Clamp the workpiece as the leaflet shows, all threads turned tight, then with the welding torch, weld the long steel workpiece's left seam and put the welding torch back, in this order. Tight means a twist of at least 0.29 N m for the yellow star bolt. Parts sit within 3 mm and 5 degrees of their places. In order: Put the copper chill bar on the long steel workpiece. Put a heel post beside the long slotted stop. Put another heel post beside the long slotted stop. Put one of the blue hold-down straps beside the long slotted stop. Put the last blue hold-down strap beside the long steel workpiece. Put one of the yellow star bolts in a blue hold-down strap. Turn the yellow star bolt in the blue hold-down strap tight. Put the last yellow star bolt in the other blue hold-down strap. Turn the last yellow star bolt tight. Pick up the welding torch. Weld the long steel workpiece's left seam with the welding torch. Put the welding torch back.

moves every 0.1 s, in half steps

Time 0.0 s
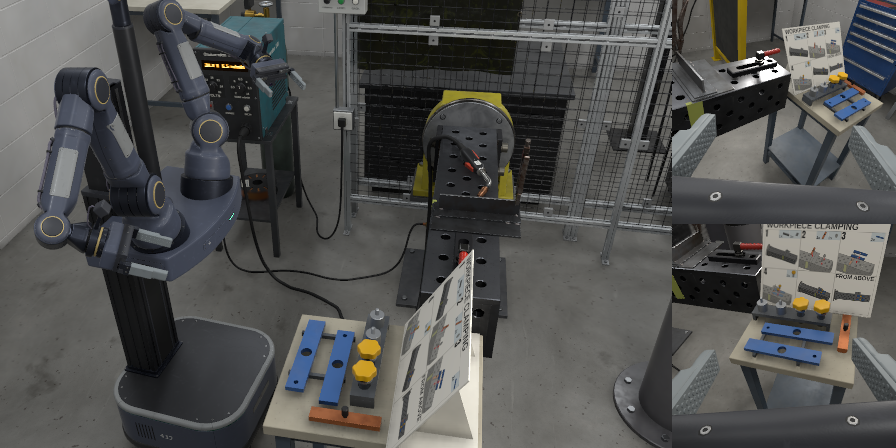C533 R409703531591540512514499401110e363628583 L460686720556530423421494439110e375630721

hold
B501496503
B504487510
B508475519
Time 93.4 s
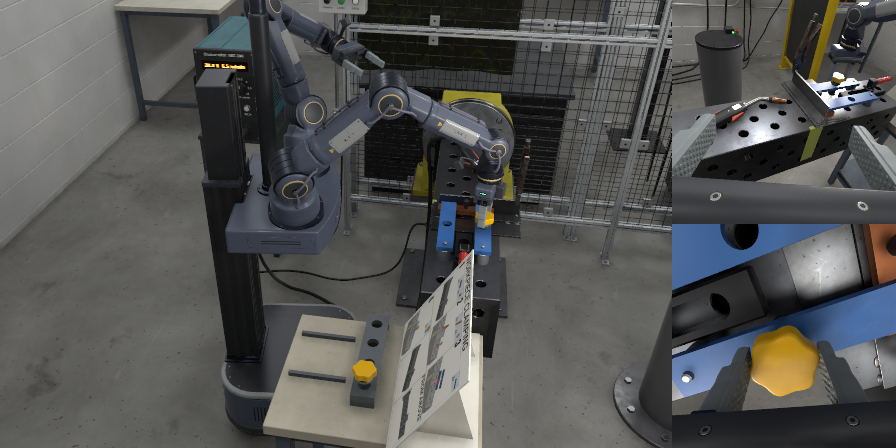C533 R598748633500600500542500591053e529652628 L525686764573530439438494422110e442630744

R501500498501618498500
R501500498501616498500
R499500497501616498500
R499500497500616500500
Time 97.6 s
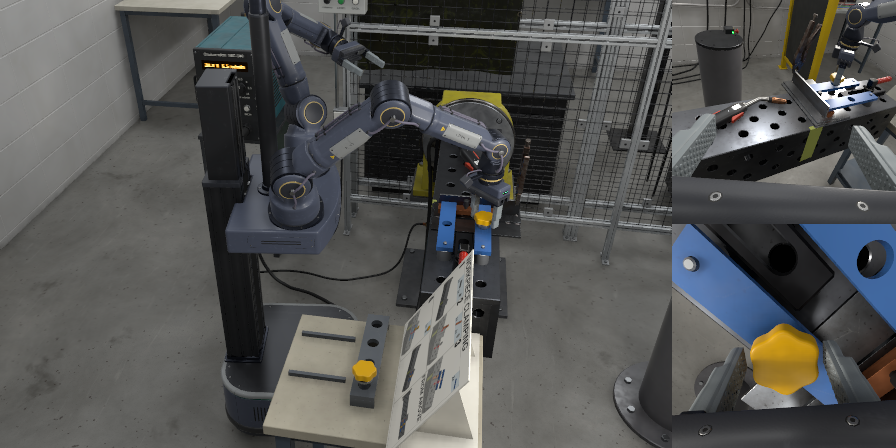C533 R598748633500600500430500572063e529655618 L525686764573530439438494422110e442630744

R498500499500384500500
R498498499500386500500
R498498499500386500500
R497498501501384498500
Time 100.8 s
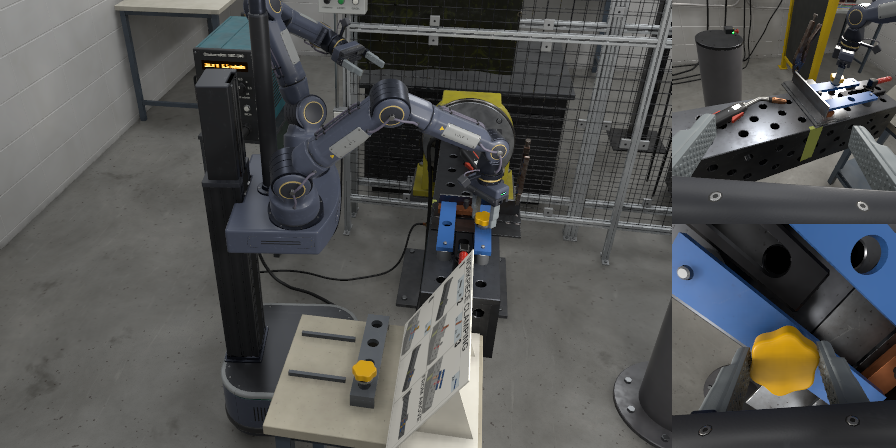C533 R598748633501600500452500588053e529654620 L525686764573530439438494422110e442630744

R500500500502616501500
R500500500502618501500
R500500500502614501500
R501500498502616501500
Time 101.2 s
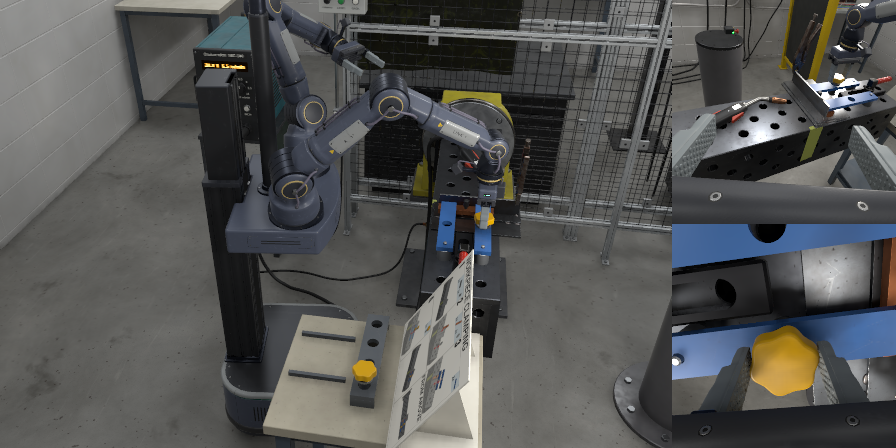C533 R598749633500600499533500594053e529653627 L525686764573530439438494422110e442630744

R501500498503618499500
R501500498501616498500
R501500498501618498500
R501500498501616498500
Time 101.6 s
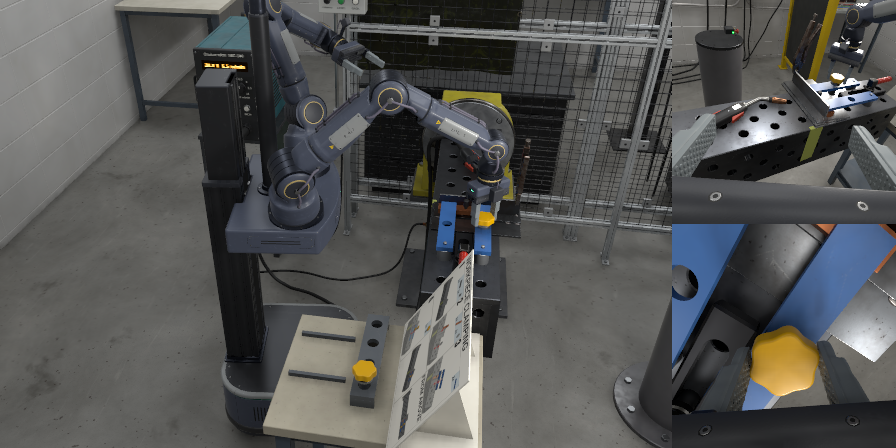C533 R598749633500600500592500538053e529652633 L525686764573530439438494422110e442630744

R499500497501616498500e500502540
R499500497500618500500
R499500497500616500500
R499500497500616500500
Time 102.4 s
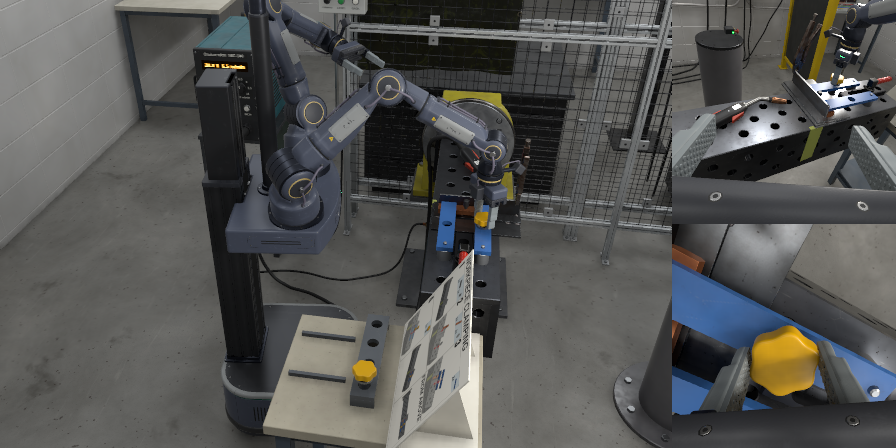C533 R598749633500600500529500404053e530655649 L526686764573530439438494422110e442630744

R498500499500612500500e503520543
R498500499500576500500
hold
hold
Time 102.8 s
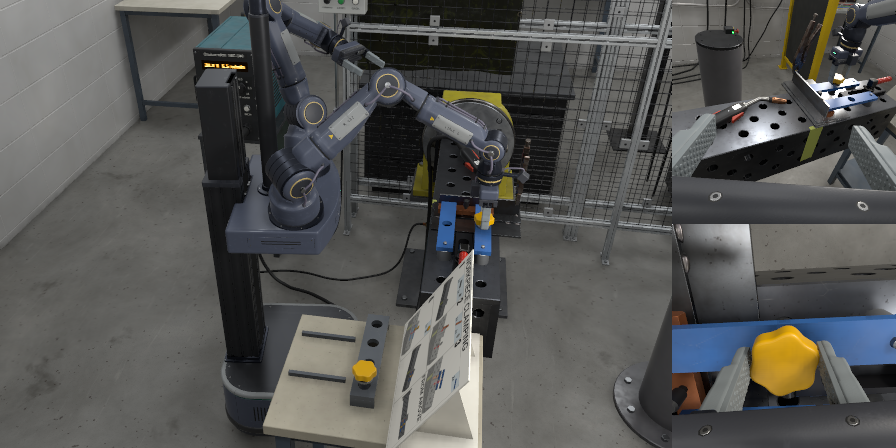C533 R598749633501600500485500401053e530658655 L526686764573530439438494422110e442630744

R498500499500500500500
R498500499500500500510
hold
hold
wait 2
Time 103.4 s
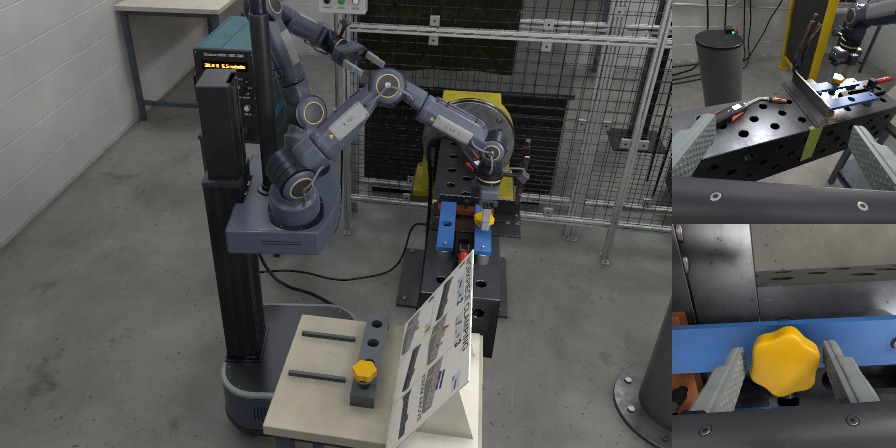C533 R598749633501600500485500401063e530658655 L526686764573530439438494422110e442630744

hold
R497498498500496500500
R497498498500458500500
R498498499500414500500
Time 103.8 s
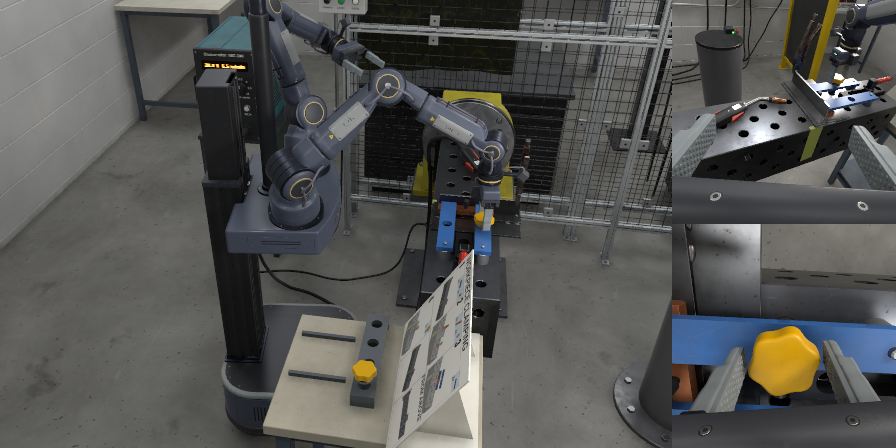C533 R598749633500600500496500400063e530657654 L525686764573530439438494422110e442630744

R498498499500388500500
R498498499500386500500
R498498499500382500500
R498498499500382500500
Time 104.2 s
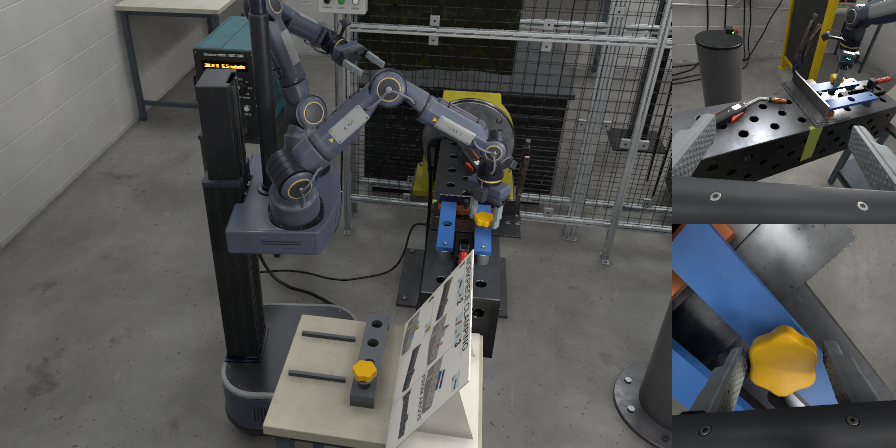C533 R598749633500600500577500436063e530655646 L525686764573530439438494422110e442630744

R498498499500384500500
R498498499500384500500
R498498499501382498500
R498498499501384498500
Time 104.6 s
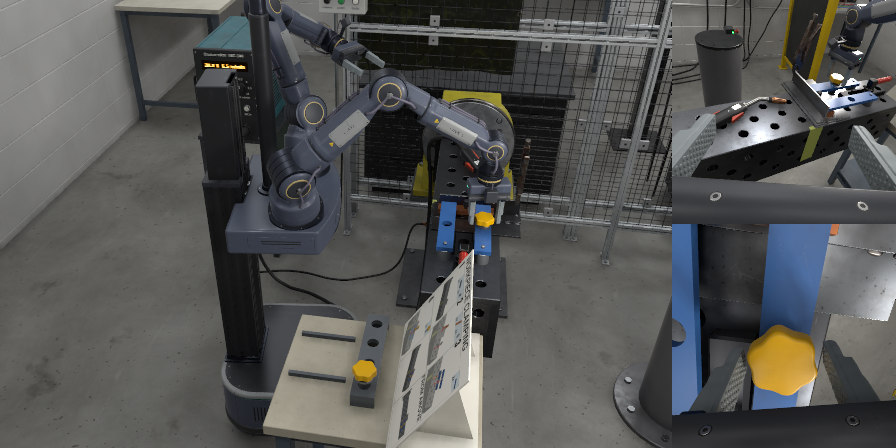C533 R598749633500600500599500515063e529653639 L525686764573530439438494422110e442630744

R497500498500382500500
R497500501500386500500
R497498501500382500500
R498498499500382500500
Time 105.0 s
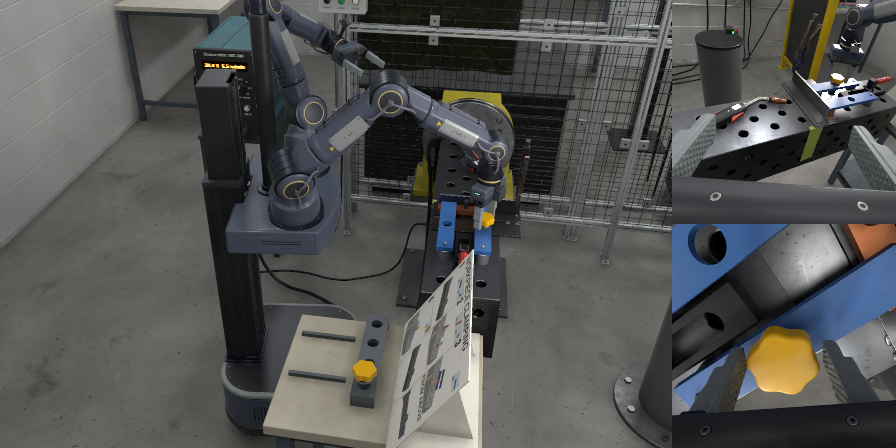C533 R598749633500600500556500583063e529653631 L525686764573530439438494422110e442630744

R498498499500384500500
R498500499500384500500
R498498499500382500500
R498498499500384500500
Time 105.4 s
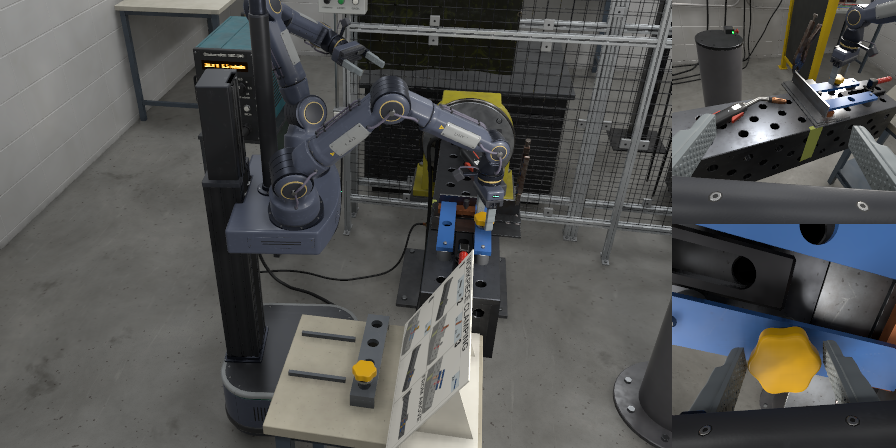C533 R598749633500600500475500597063e530654624 L525686764573530439438494422110e442630744

R498498499501384498500
R498498499501384498500e501504477
R498498499498384499500
R497500501498384499500
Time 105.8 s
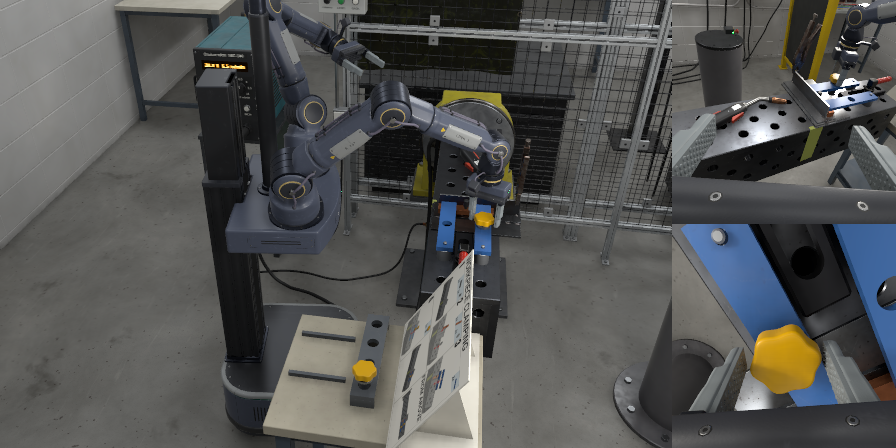C533 R598749633500600500412500547063e530655619 L525686764573530439438494422110e442630744

R497500501500384500500
R498500499500382500500
R498498499500384500500
R498498499500382500500
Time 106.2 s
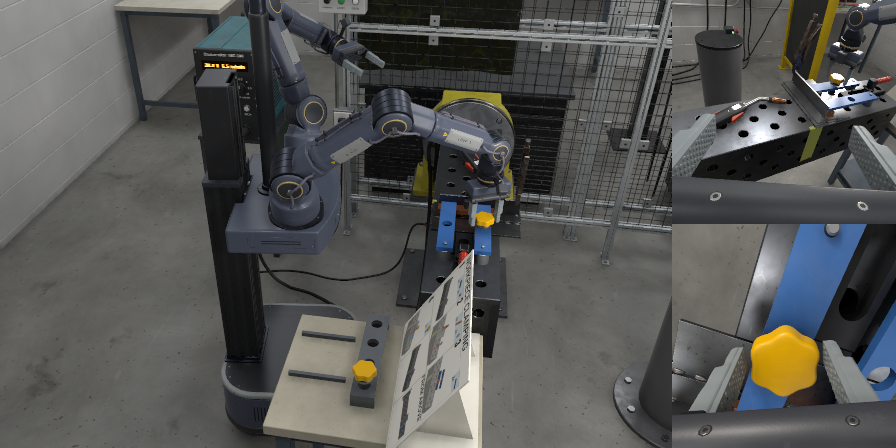C533 R598749633500600500406500465063e530657613 L525686764573530439438494422110e442630744

R498498499500384500500
R498500499501384498500
R498500499501382498500
R497498501500388500500
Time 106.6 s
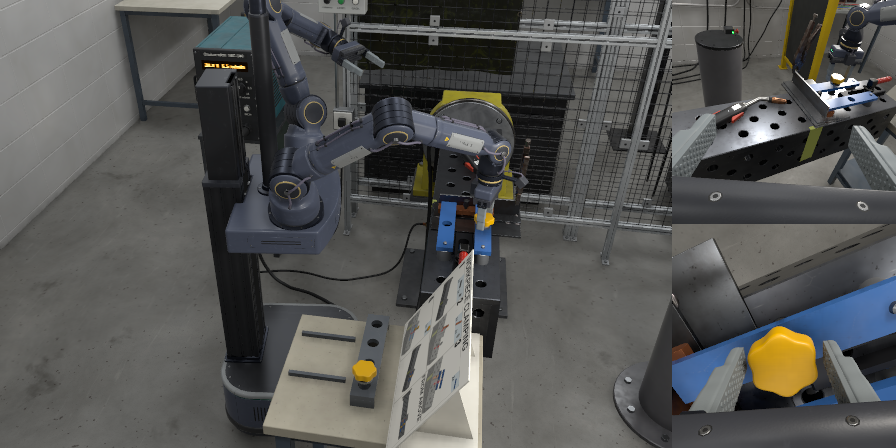C533 R598749633500600500463500407063e530660607 L525686764573530439438494422110e442630744

R497498501500426500500
hold
hold
R498498499500500500500
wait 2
R499500502500500500460
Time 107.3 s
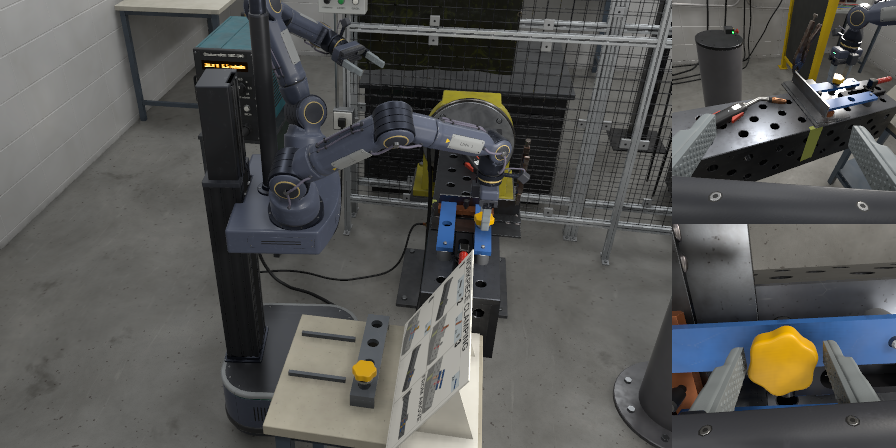C533 R598749633500600500485500401063e531661606 L525686764573530439438494422110e442630744

R499500502500500500460
R497498501501500498460
R498498499499500497460
R498498499500506500490
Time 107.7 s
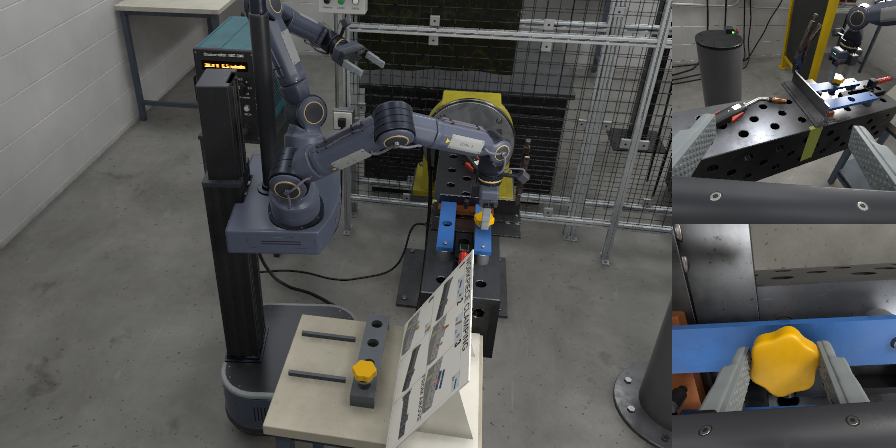C533 R598749633500600500485500401053e531661606 L526686764573530439438494422110e442630744

R498498499500542500490
R498498499500586500490
R498498499500610500500
R498498499500616500500
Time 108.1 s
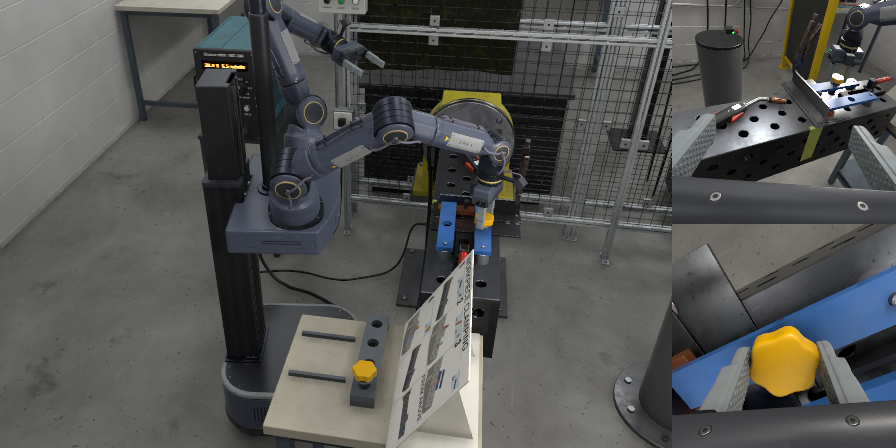C533 R598749633500600500439500421053e530659609 L525686764573530439438494422110e442630744

R498498499500616500500
R498498499500616500500
R498498499500618500500
R498498499500618500500
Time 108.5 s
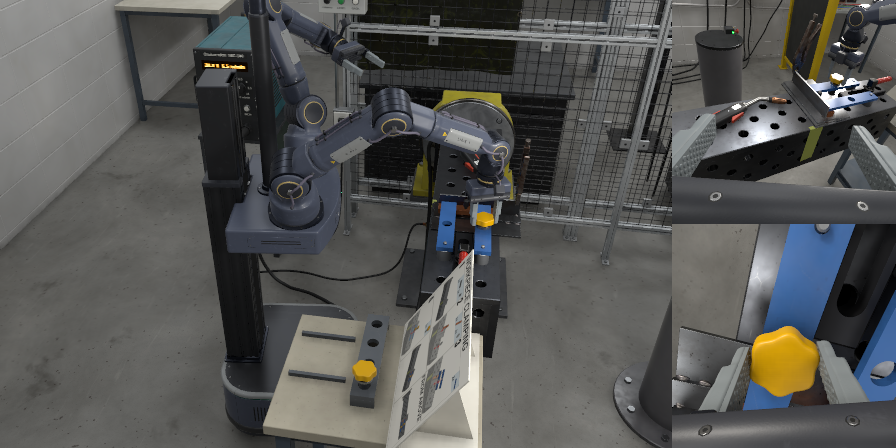C533 R598749633500600500402500482053e530656614 L525686764573530439438494422110e442630744

R500498500500616500500
R500498500500616500500
R500498500500616500500
R500498500500616500500
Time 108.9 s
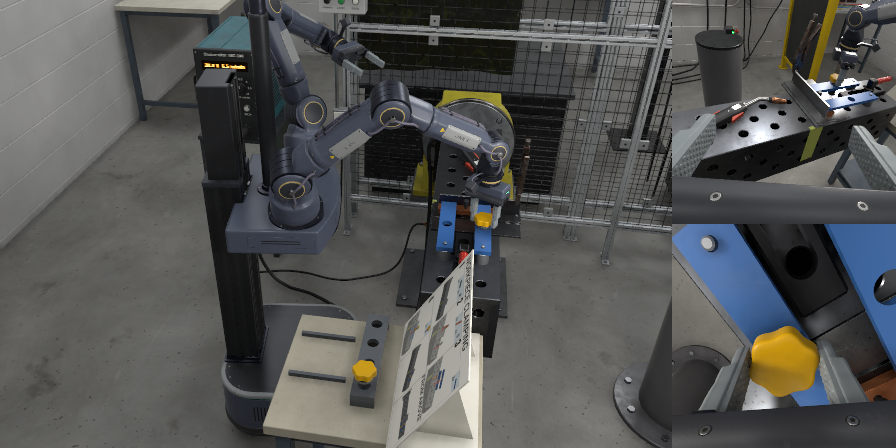C533 R598749633500600500428500569053e530654620 L525686764573530439438494422110e442630744

R500498500502614501500
R500498500502618501500
R500498500502618501500
R501498498502618501500
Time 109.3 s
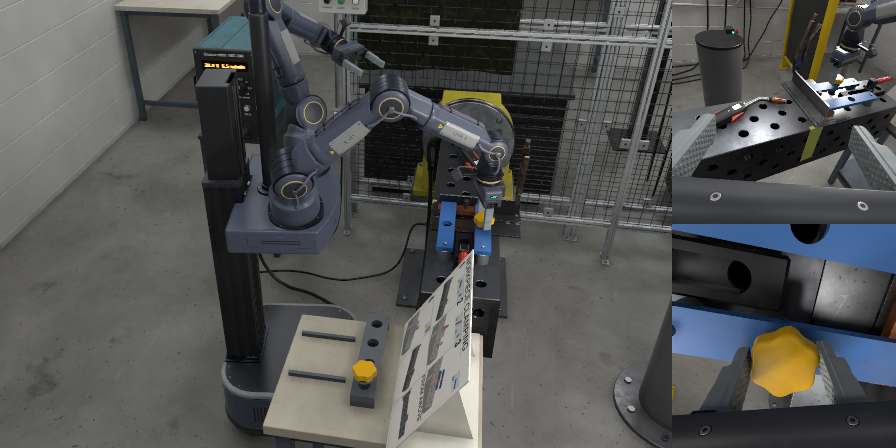C533 R598750633500600500492500600053e529653626 L525686764573530439438494422110e442630744

R501498498502618501500
R501498498502616501500
R501498498502616501500
R501498498500616500500
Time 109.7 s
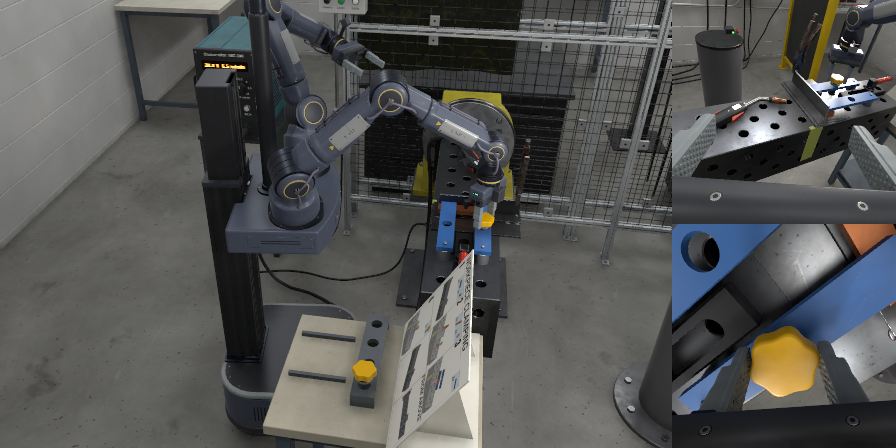C533 R598750633500600500569500572053e530653633 L525686764573530439438494422110e442630744

R499498497500616500500
R499498497500614500500
R499498497500618500500
R499498497500618500500
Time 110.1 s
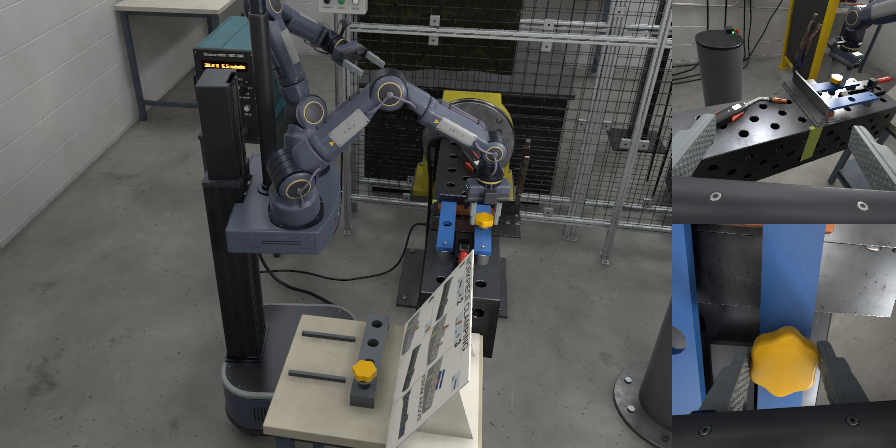C533 R598750633500600500600500498053e530653640 L526686764573530439438494422110e442630744

R499498497500618500500
R499498497500614500500
R499498497499616502500
R498498499499616502500
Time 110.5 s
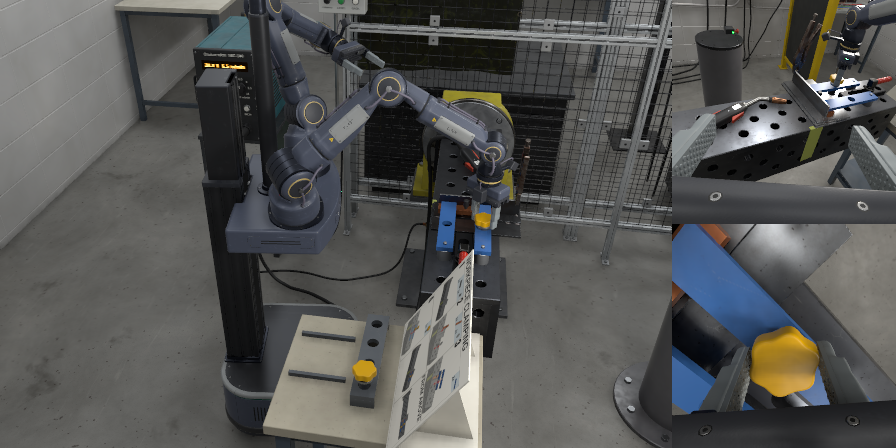C533 R598750633501600500557500418053e530655648 L525686764573530439438494422110e442630744

R498498499501618503500
R498498499502612501500
R498498499500574500500
R498498499500534500500
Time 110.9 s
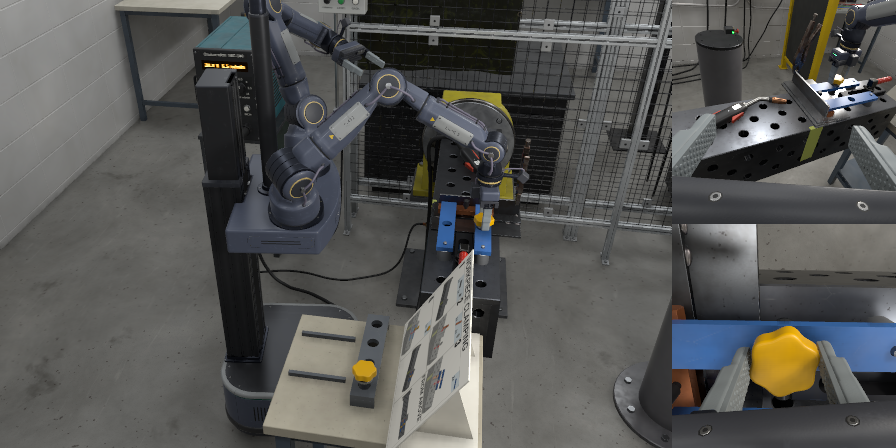C533 R598750633500600500489500401053e530658654 L526686764573530439438494422110e442630744

hold
hold
R498498499500506500513
hold
hold
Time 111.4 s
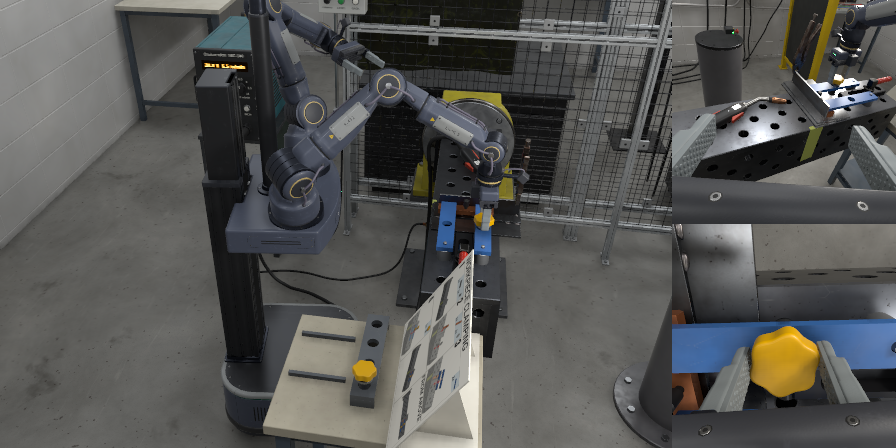C533 R598750633501600500487500401058e530658654 L525686764573530439438494422110e442630744

hold
hold
hold
hold
hold
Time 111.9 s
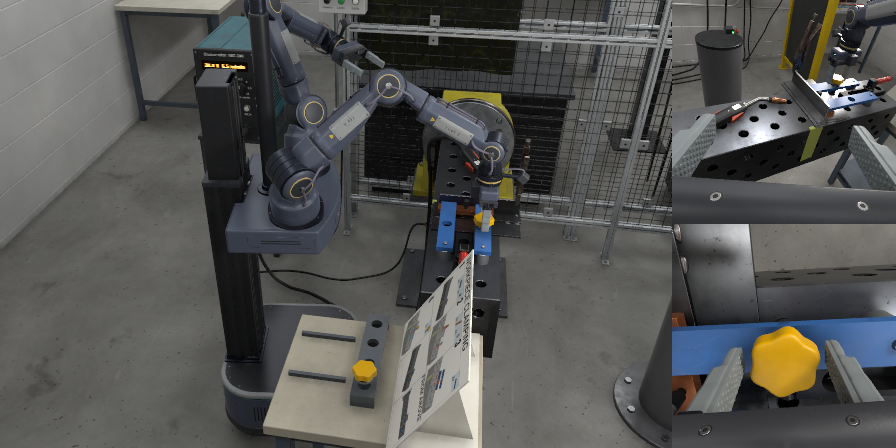C533 R598750633500600500485500401066e530658654 L525686764573530439438494422110e442630744

R497498498500456500500
R497498498500410500500
R497498498500386500500
R498500499500384500500e500490471
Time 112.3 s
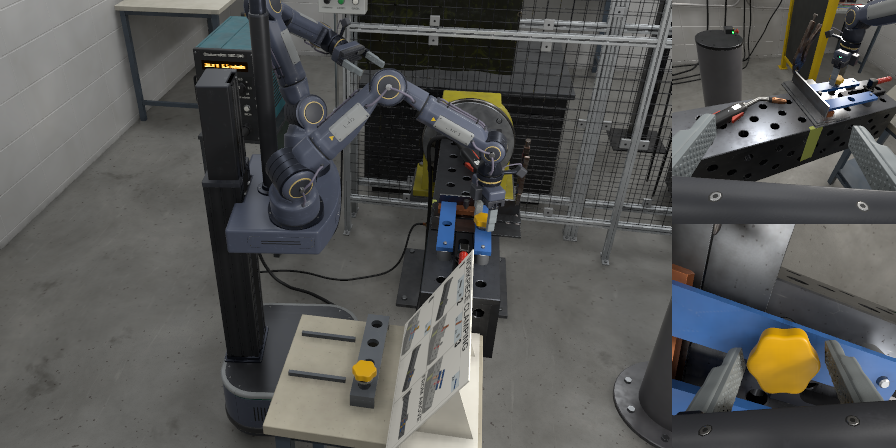C533 R598750633500600500535500406066e530656650 L525686764573530439438494422110e442630744

R498500499500386500500
R498498499500386500500
R498498499500388500500
R498498499500388500500
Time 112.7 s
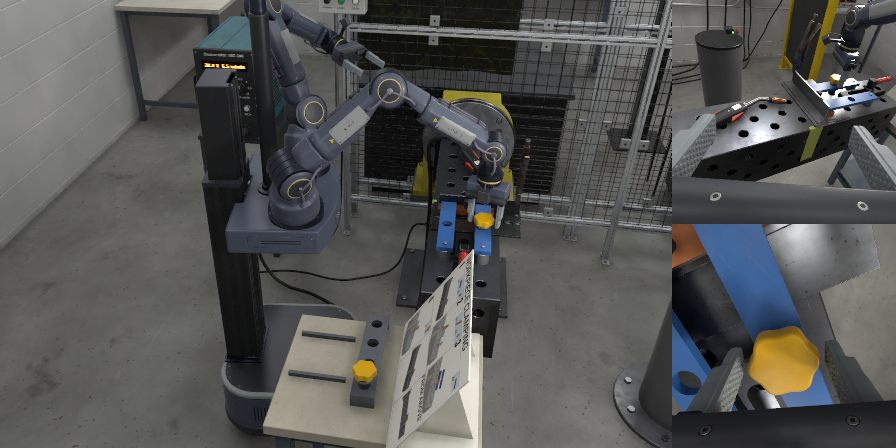C533 R598750633500600500593500462066e530654643 L525686764573530439438494422110e442630744

R498498499500386500500
R498498499500386500500
R498498499500386500500
R498494499500392500500
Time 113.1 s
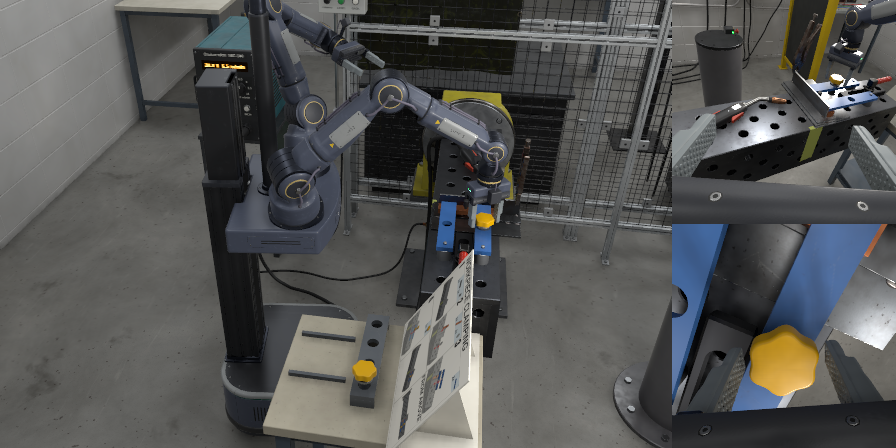C533 R598750633500600500591500542066e530653636 L525686764573530439438494422110e442630744

R497474498500424500500
R492454497502456501500
R476446486502468501500
R453452469500466500500
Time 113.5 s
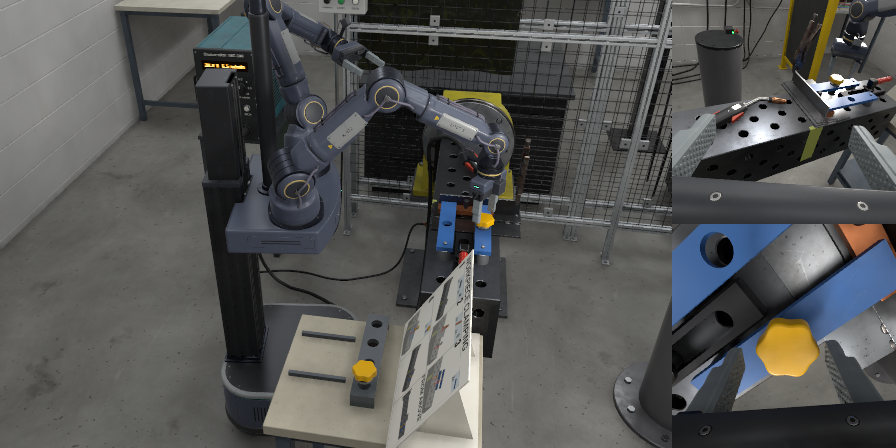C533 R596742632500600500565500576066e526649631 L526686764573530439438494422110e442630744

R429470451500462500500
R413490440500462500500
R404502435500462500500
R403502433500462500500
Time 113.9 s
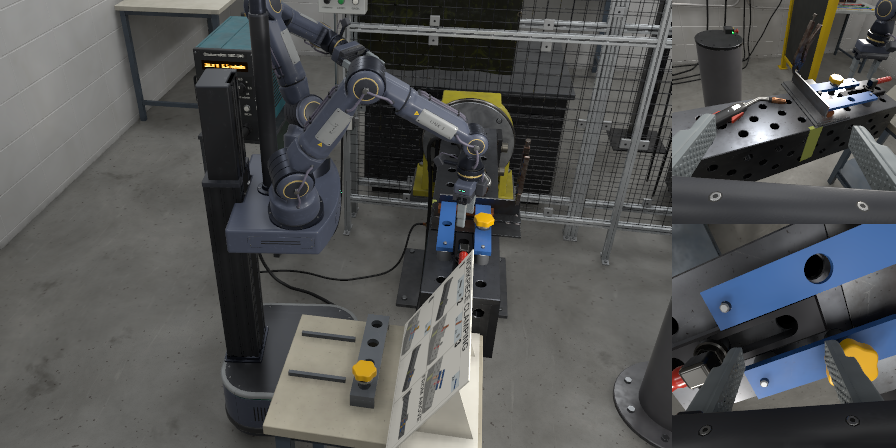C533 R582739623500600500546500589066e513639621 L525686764573530439438494422110e442630744

R404502435500462500500
R407502434500462500500
R408502429499462502500
R413504428499462502500
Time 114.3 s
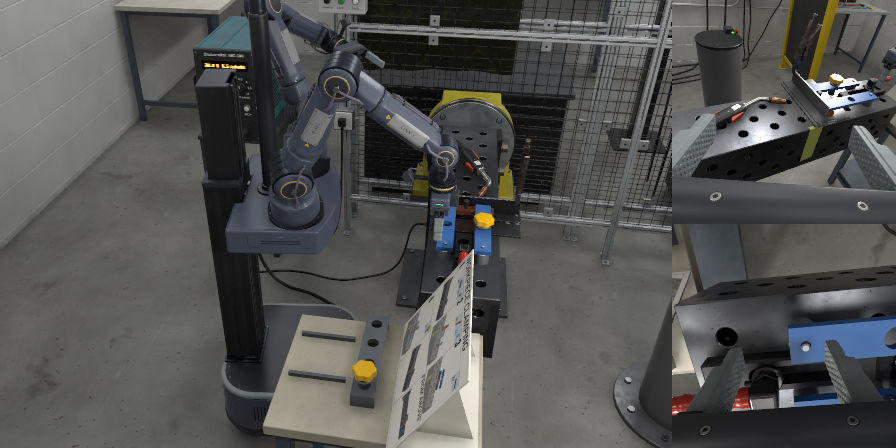C533 R561740607501600500516500599066e498633611 L525686764573530439438494422110e442630745

R417506422499460502500
R423508421500460500500
R426508416500462500500
R430510413500462500500
